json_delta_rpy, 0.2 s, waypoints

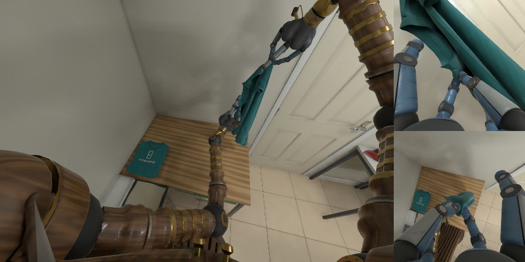R 857 -230 1605, 36 28 -89, -45 -78 -43, 0, tips 0 -8 180, 115 0 177, 6 12 181, -116 0 177. L 853 -131 1280, 87 -44 23, -45 -89 0, 0, tips 0 9 183, 115 0 177, 0 -9 183, -115 0 177. Base. Head 11 49. Camera 116 10 1866, 64 12 -76, 18 -98 0

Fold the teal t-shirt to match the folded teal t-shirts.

{"right": {"position": {"x": 2.3, "y": -23.9, "z": -18.4}, "rotation": {"roll": -1.0, "pitch": -3.7, "yaw": 4.8}, "thumb": {"thumb_x": 0.0, "thumb_y": 18.3, "thumb_z": -10.6}, "index": {"index_x": -0.1, "index_y": 0.0, "index_z": 0.1}, "middle": {"middle_x": -5.9, "middle_y": -26.7, "middle_z": -16.9}, "ring": {"ring_x": 0.4, "ring_y": 0.0, "ring_z": 0.2}}, "left": {"position": {"x": 0.0, "y": -0.1, "z": 0.0}, "thumb": {"thumb_x": 0.0, "thumb_y": -24.0, "thumb_z": -13.7}, "index": {"index_x": 0.4, "index_y": 0.0, "index_z": 0.0}, "middle": {"middle_x": -0.1, "middle_y": 31.9, "middle_z": -18.7}, "ring": {"ring_x": 0.4, "ring_y": 0.0, "ring_z": 0.2}}, "base": {"forward": 0.1, "left": -0.1, "turn_left": 0.0}}
